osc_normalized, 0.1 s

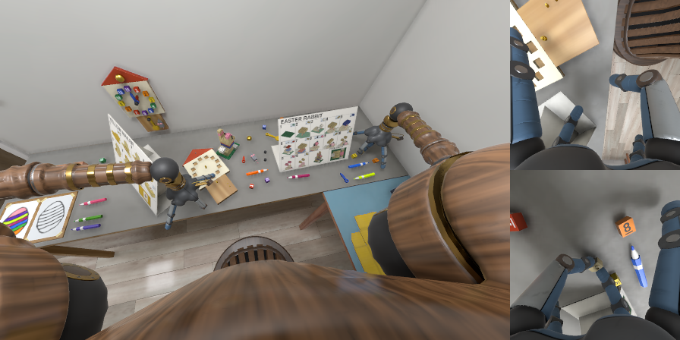R 582 -757 22, -3 10 -99, -34 93 11, 11, tips 0 -14 179, 138 0 164, 0 16 178, -136 0 166. L 413 219 103, 0 0 -100, -68 -73 0, 80, tips 0 49 179, 143 0 160, 0 -50 179, -146 0 158. Base. Camera 101 -14 856, 48 -9 -87, -18 -98 0

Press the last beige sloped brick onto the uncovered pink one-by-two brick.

[0.000, 0.000, 0.000, 0.000, 0.000, 0.000, 1.00, 0.000, 0.000, 0.000, -0.017, 0.000, 0.010, 0.000, 0.000, 0.000, 0.012, 0.000, 0.009, 0.000, 0.000, 0.000, 0.000, 0.000, 0.000, 0.19, 0.000, 0.000, 0.000, 0.000, 0.000, 0.000, 0.000, 0.000, 0.000, 0.000, 0.000, 0.000, 0.000, 0.000, 0.000]
